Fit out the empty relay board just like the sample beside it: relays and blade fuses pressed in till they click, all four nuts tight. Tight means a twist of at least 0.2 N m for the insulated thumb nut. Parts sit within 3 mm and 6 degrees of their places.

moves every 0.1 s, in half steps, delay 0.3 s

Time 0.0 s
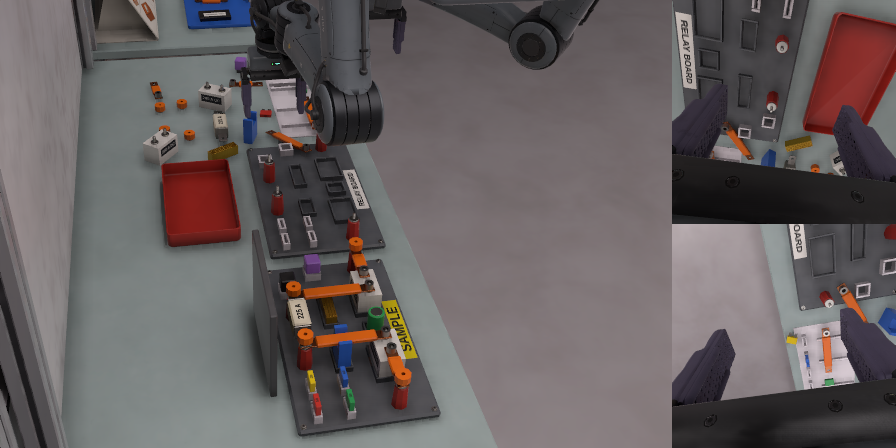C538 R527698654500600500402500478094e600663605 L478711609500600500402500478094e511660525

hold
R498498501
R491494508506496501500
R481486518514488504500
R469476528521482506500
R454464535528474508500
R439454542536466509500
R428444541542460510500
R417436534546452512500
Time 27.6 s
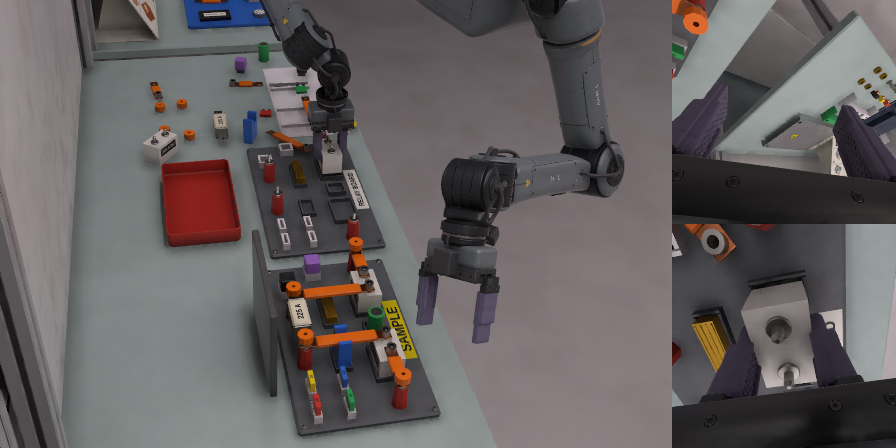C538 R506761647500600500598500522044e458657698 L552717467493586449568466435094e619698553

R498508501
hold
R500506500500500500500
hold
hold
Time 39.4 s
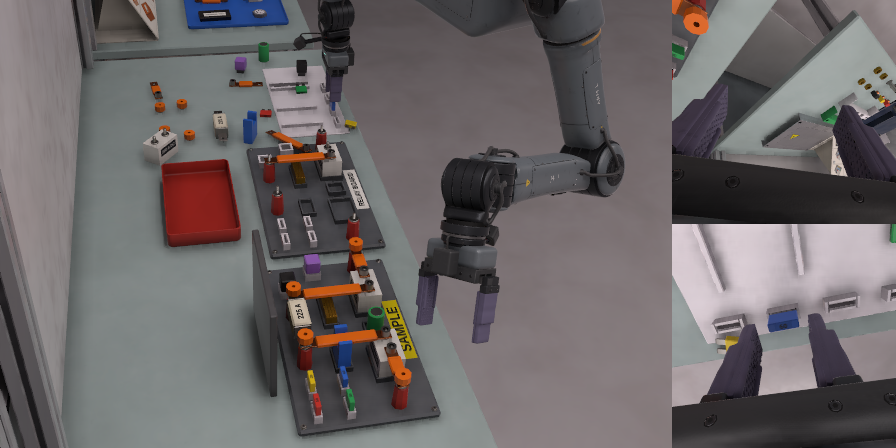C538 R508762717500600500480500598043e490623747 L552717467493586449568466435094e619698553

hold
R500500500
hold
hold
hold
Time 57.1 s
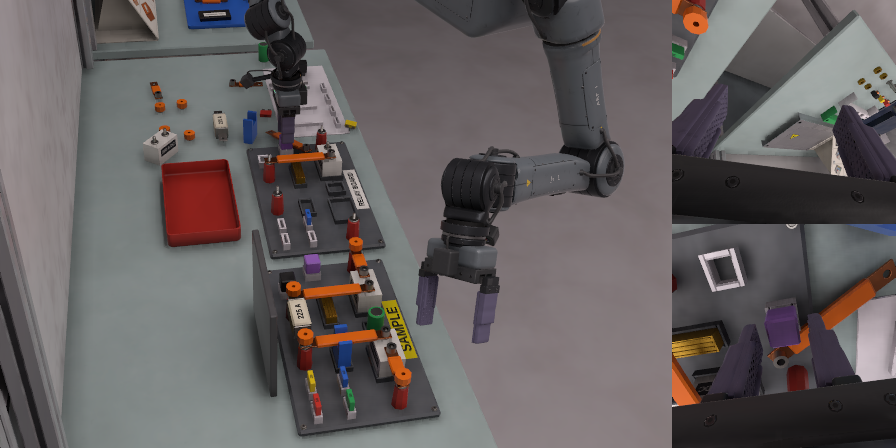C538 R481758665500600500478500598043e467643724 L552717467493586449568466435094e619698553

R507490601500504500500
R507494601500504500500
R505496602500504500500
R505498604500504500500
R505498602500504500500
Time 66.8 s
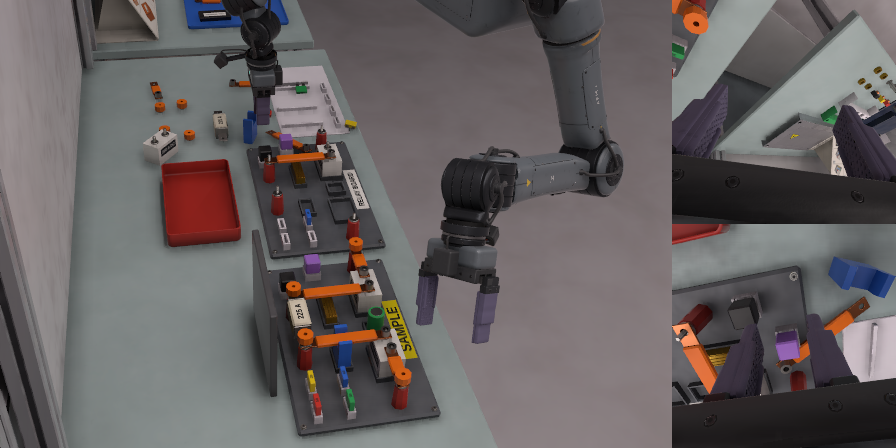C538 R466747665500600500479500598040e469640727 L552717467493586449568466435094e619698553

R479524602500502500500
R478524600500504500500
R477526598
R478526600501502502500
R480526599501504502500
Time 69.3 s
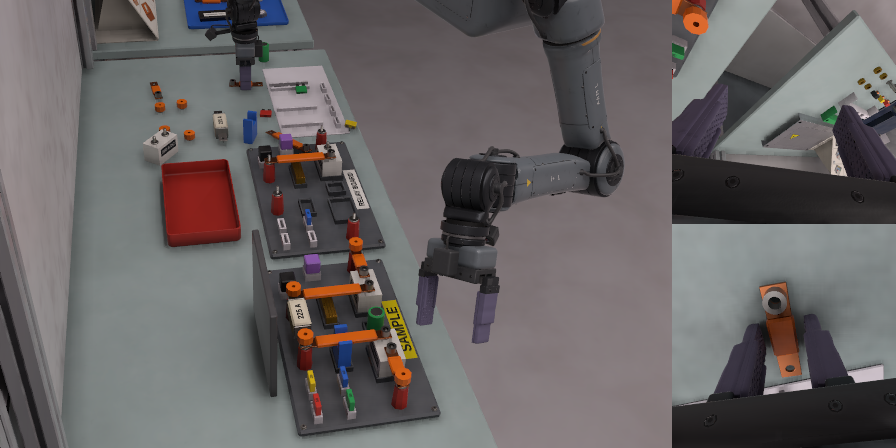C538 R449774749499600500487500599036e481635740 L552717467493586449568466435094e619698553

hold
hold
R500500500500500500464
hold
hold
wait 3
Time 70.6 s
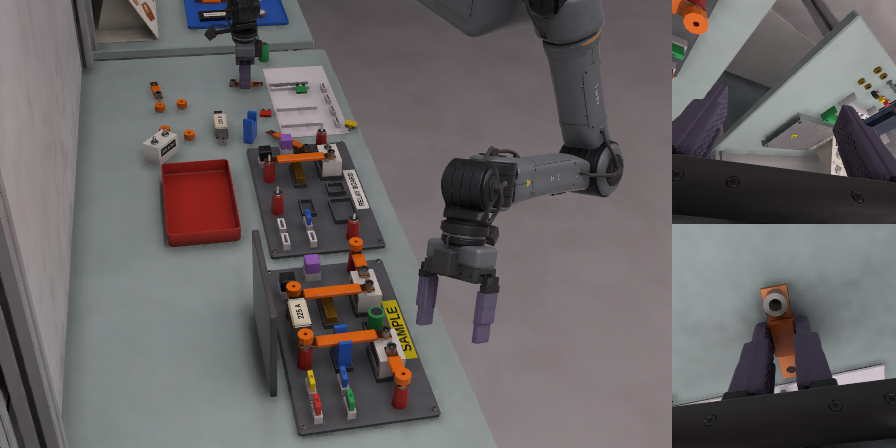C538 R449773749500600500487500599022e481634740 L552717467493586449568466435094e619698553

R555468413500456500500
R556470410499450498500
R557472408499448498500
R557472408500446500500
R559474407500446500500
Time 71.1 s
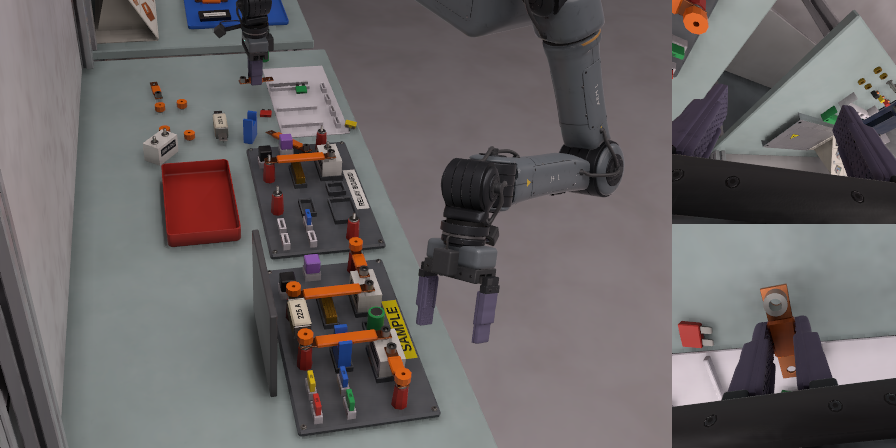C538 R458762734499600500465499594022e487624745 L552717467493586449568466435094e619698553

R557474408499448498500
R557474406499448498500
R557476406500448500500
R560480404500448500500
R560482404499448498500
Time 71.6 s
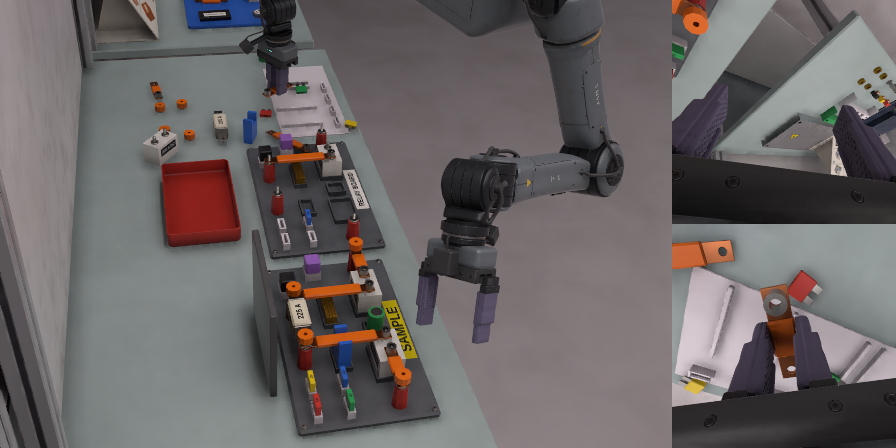C538 R474755708499600500424499564022e488621746 L552717467493586449568466435094e619698553

R559484407499448498500
R559488407500448500500e455564453
R558494405500446500500e446578436
R551502412500452500500e449582428
R542512433502462499500
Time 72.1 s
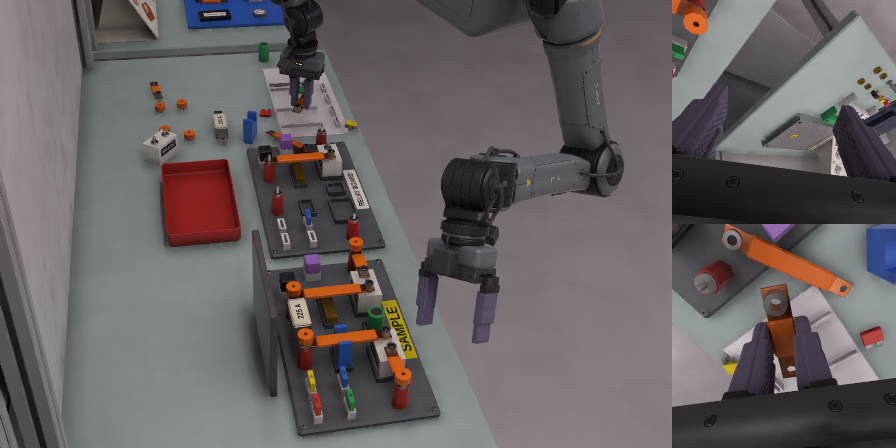C538 R490749682500600500402500519022e482631741 L552717467493586449568466435094e619698553

R528512456502476499500
R513508479500488500500
R504504494
R502500499499498498500
hold
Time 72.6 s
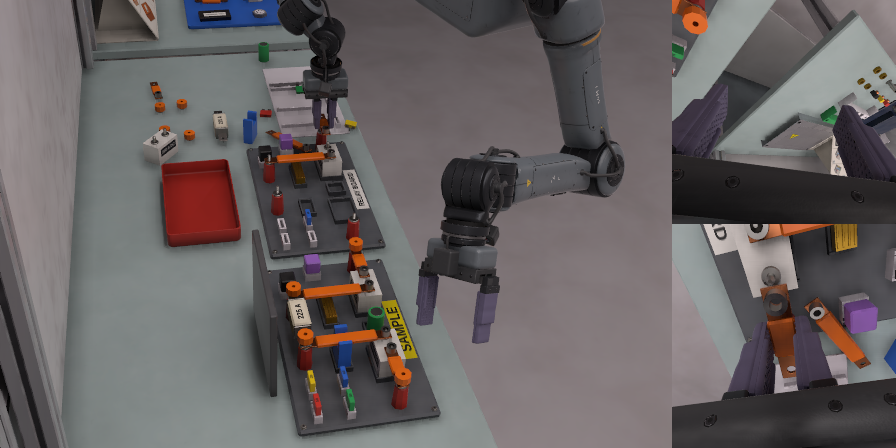C538 R503750661500600500402500479022e470651724 L552717467494585449568466435094e619698553

hold
R500500500
R501506497
R500516496
R501520497501502502500
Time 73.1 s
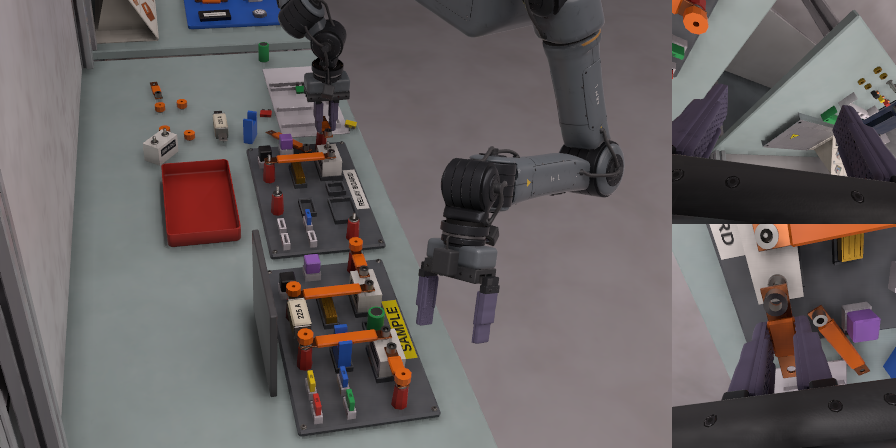C538 R503750661500600500403500477022e470651723 L552717467493586449568466435094e619698553

R502520499
R502518499500500500500
R498516501
R498518501
R499524503
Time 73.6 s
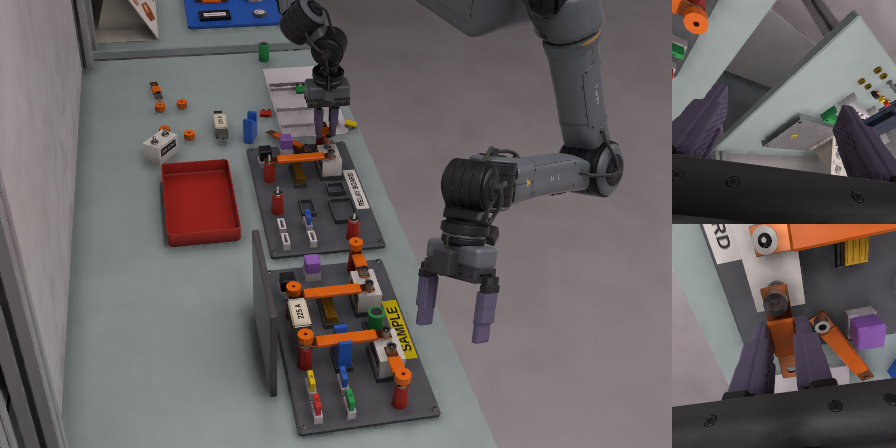C538 R504754660500600500402500478022e470653722 L552717467493586449568466435094e619698553

R499524503
hold
R502506499
hold
hold
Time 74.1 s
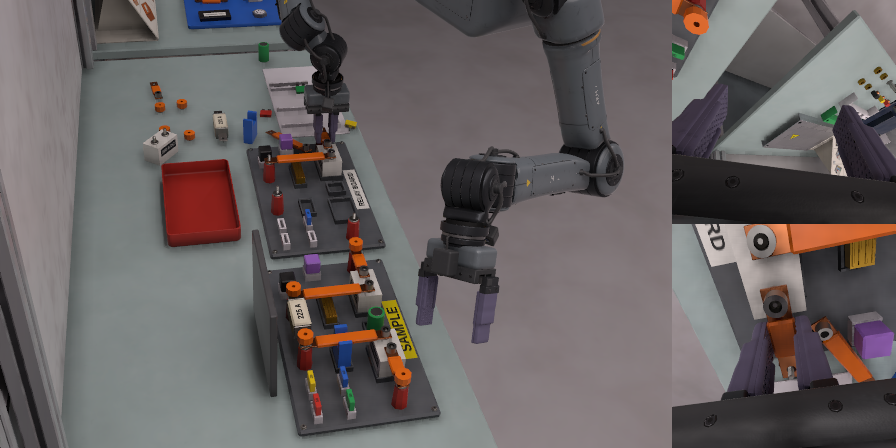C538 R503758660499600501402500478022e470655721 L552717467493586449568466435094e619698553

R502504499499500498513
R502502499
R502500499
hold
hold
hold
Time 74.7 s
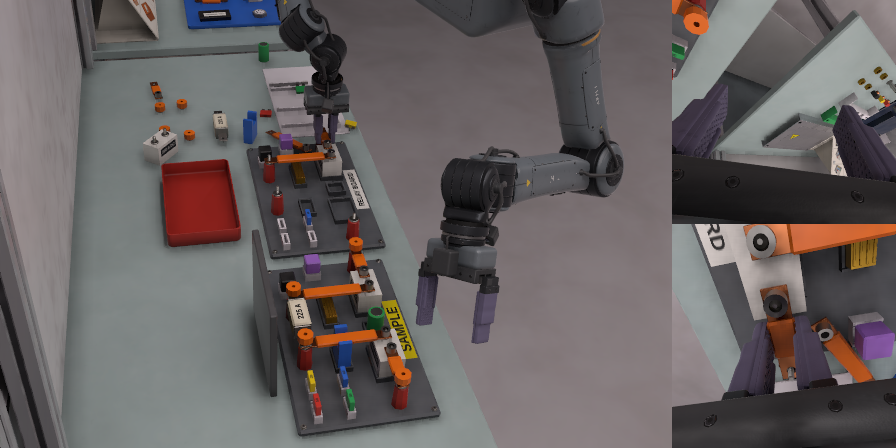C538 R503758660500600501402500478022e470655721 L552717467493586449568466435094e619698553

hold
hold
R498470501
R493444503
R474444515500504500500
R454458530500508500500
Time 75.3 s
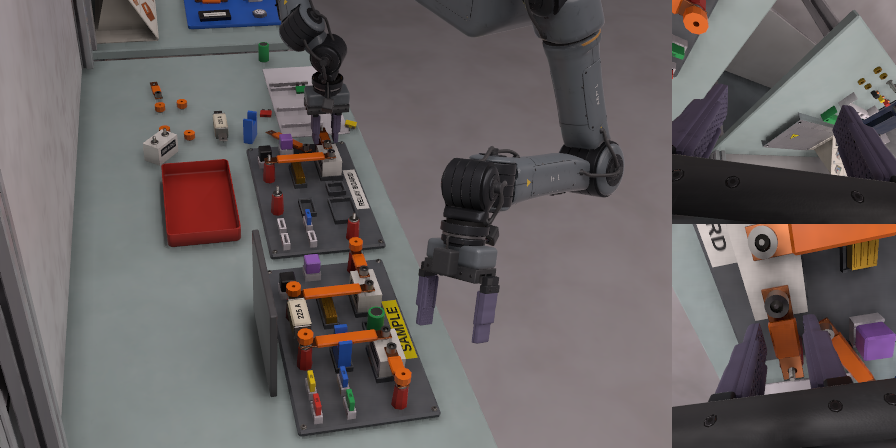C538 R504757660500600501402500478035e470654722 L552717467493586449568466435094e619698553

R431474543500514500500
R415490552500520500500
R408500555500522500500
R408506555500522500500
R408510555501524502500
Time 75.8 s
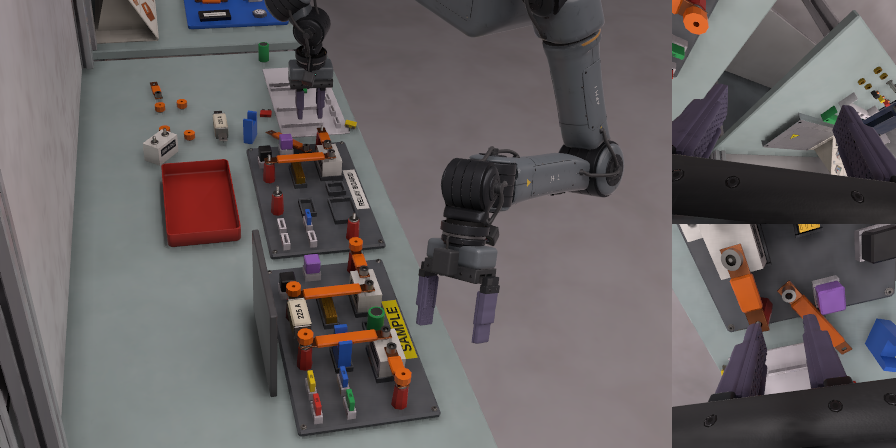C538 R492746667500600500401500486035e472642730 L552717467493586449568466435094e619698553

R408512555501524502500
R410514554500522500500
R410516554500522500500
R408516555500522500500
R410518556500522500500
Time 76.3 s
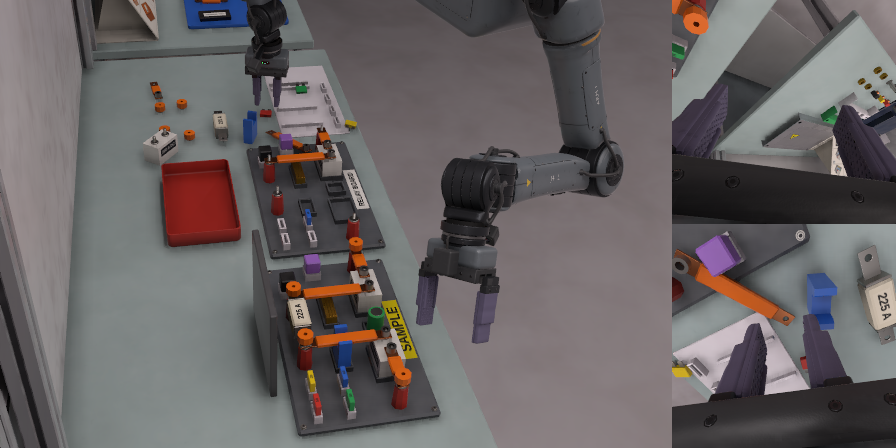C538 R464749684500600500401500510035e478630739 L552717467493586449568466435094e619698553

R410520554499524503500
R412522553501524502500
R412524555500522500500
R411526551500522500500e473522470
R412528553501522502500
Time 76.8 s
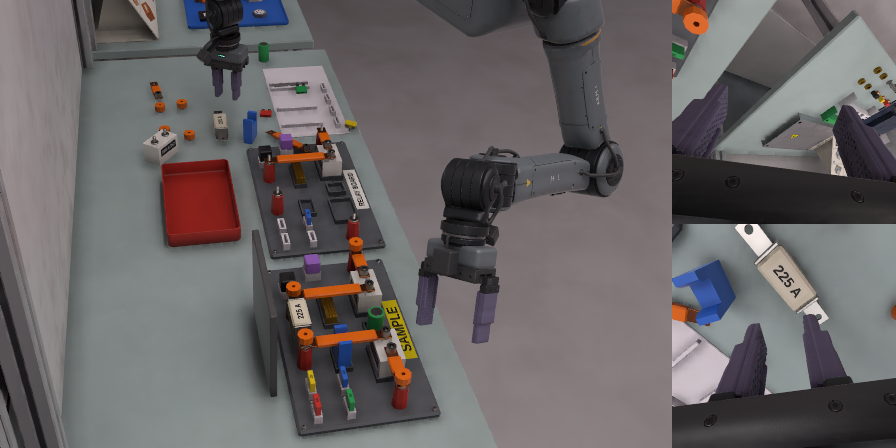C538 R441753698500600500405500530035e477631738 L552717467493586449568466435094e619698553

R413530551501522502500
R428534546500520500500
R442530537501516502500
R467518520
R490506506
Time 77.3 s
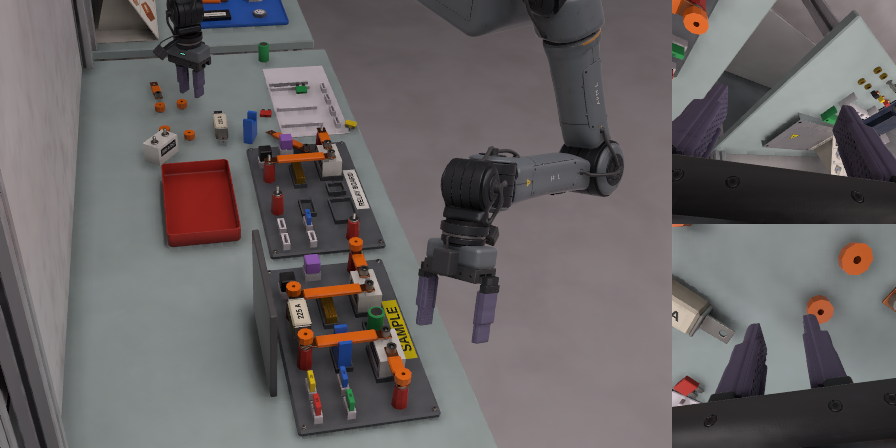C538 R417761712501600500413501549035e470639729 L552717467493586449568466435094e619698553

hold
R501500502500502500500
hold
hold
R500500500500500500505
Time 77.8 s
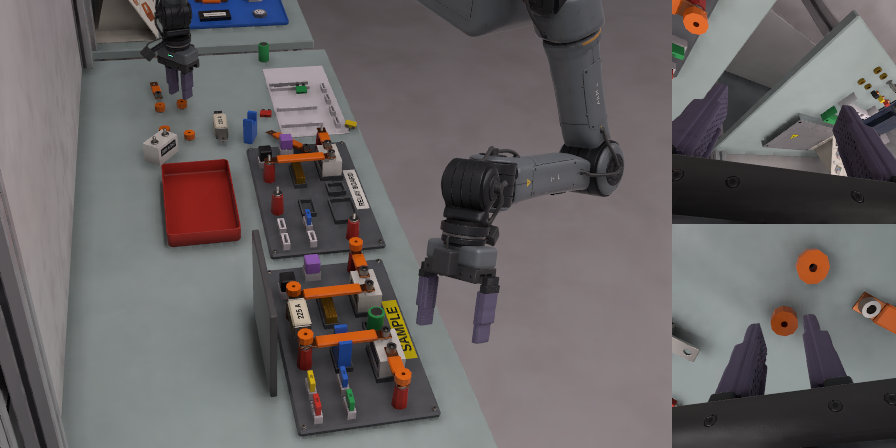C538 R411764716500600500416500554035e466644723 L552717467493586449568466435094e619698553

R500500500
hold
hold
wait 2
R500502500
R500520500500506500500
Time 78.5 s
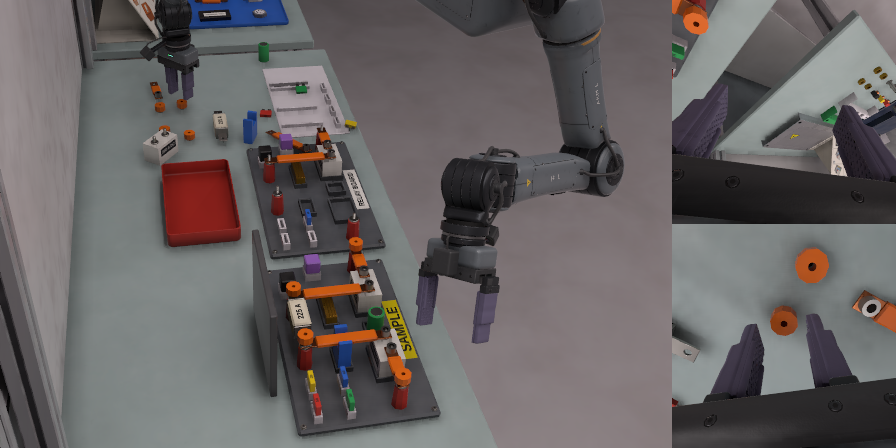C538 R411764716500600500416500555040e466644723 L552717467493586449568466435094e619698553

R500538500500510500500
R502538499500508500500
R502528499
R501514502
hold
hold
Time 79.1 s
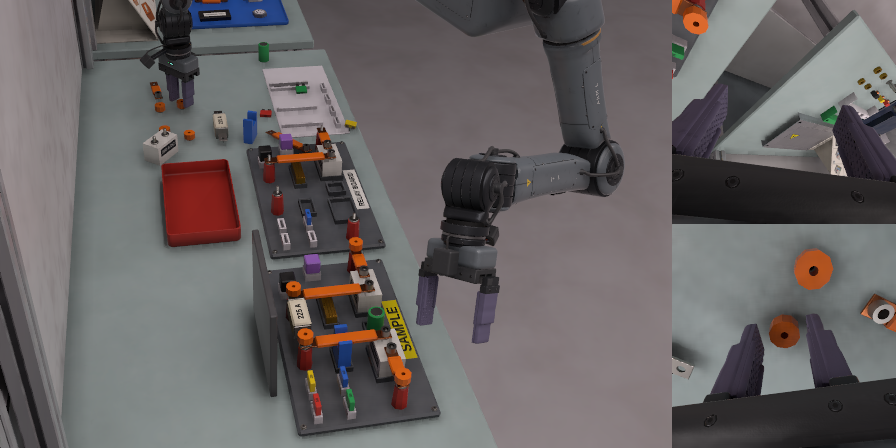C538 R412771716500600500419500559040e466649719 L552717467493586449568466435094e619698553

hold
R499500498500500500461
hold
hold
hold
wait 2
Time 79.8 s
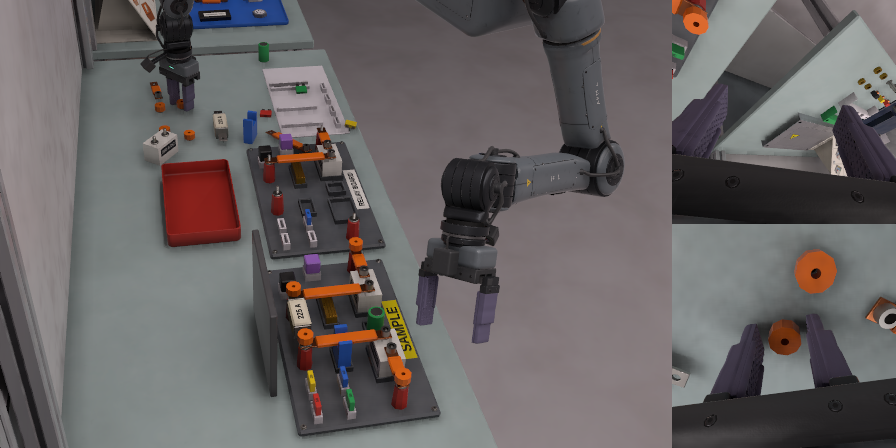C538 R412772716500600500419500559040e465650718 L552717467493586449568466435094e619698553

R502484499
R507456497500498500500
R524440490500492500500
R550442475500484500500
R577454460500474500500
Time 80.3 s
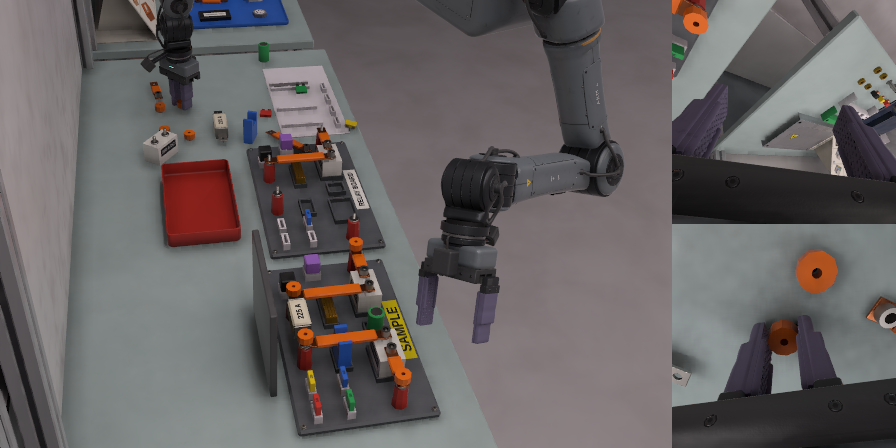C538 R412770716500600500419500559026e466647722 L552717467493586449568466435094e619698553

R589464453499468498500
R593470452499464498500
R594472451499464498500
R596476450499464498500
R594478451499464498500
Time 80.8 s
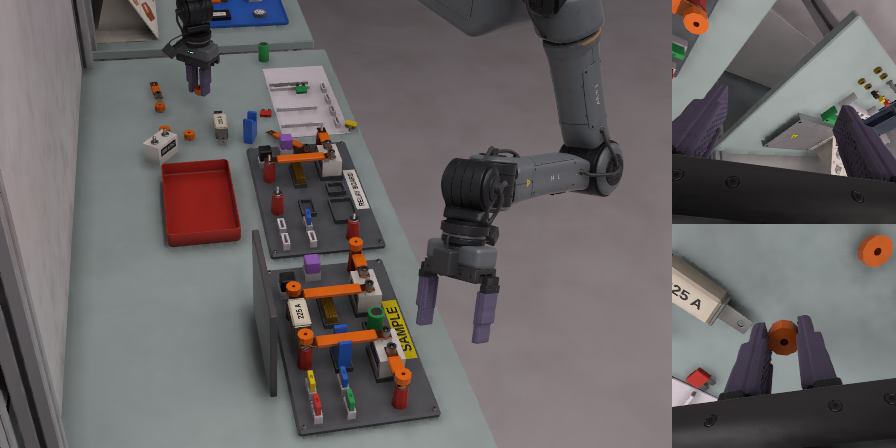C538 R427757708499600500410499543026e474635734 L552717467493586449568466435094e619698553

R594480451499464498500
R594482451500464500500
R594482451500464500500
R594484451500466500500
R596488450499466498500
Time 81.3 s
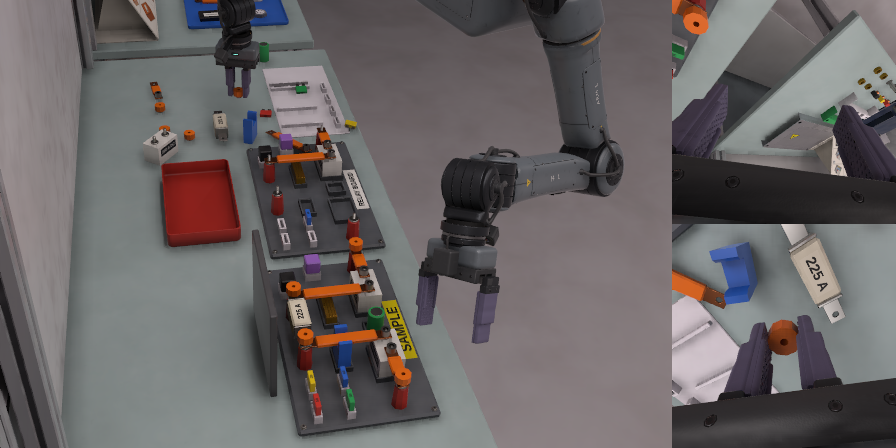C538 R453750695500600500400500510026e480628741 L552717467493586449568466435094e619698553

R596490450499464498500
R596494450500464500500
R596500450500464500500
R587508454500468500500e474548467
R569514463500474500500
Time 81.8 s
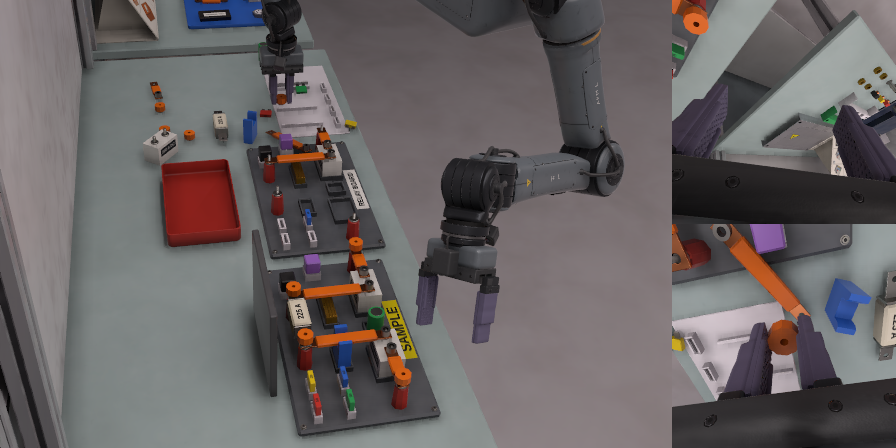C538 R479746681500600500403500475026e480630741 L552717467493586449568466435094e619698553

R546514475500482500500
R527510487501490497500
R509504496499496498500
hold
R501500502500500500500
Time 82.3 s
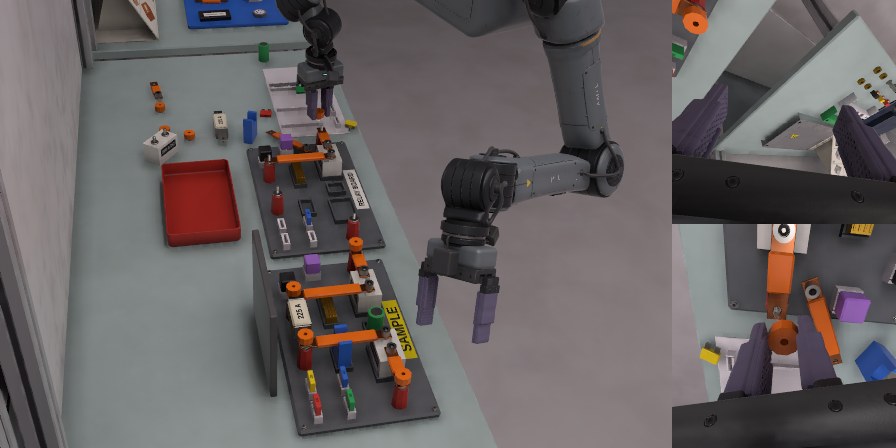C538 R501749670500600500414500450026e475642732 L552717467493586449568466435094e619698553

hold
R499500498
hold
hold
R500512500
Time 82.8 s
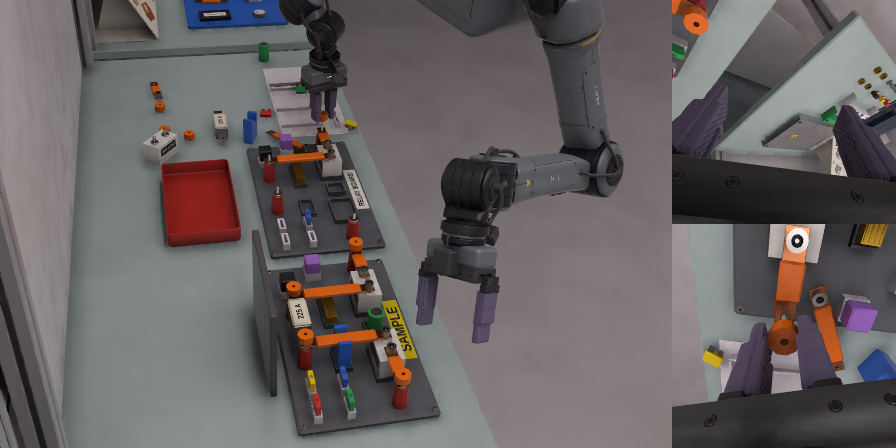C538 R502749669500600500414500449026e475642733 L552717467493586449568466435094e619698553

R500524500
R500526500
R500522500
R500512500
hold
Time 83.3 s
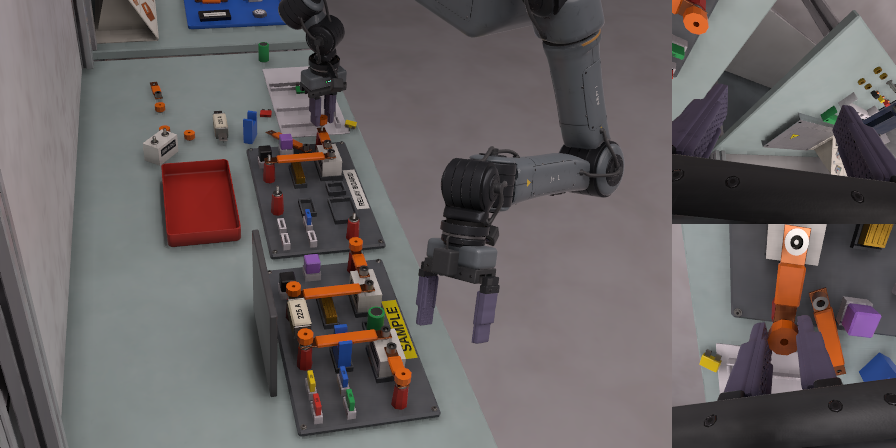C538 R501752669500600500414500449026e475644732 L552717467493586449568466435094e619698553

hold
R500502500500544500500
R499502498500586500500
R499502498500602500500
R500502500500604500500
R500502500500604500500
